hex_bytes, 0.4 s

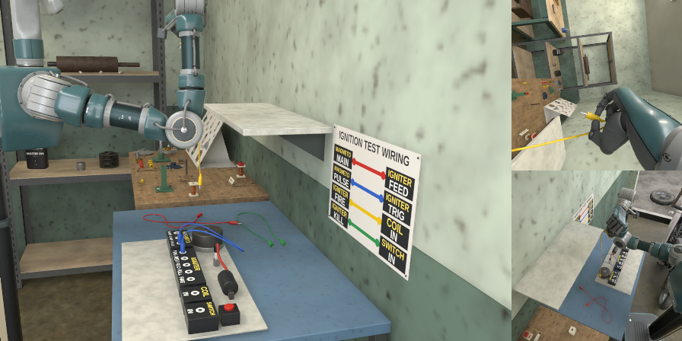R -205 -23 1473, 26 61 75, -73 -38 57, 1, tips 18 35 106, 20 57 108, 6 45 63, -10 43 56, -22 42 51. Base. Camera 584, 0 25 97, 100 -2 0

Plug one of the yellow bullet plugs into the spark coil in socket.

800800800800800800FFF8008008008067F47F6800800800800800800800800800800800800
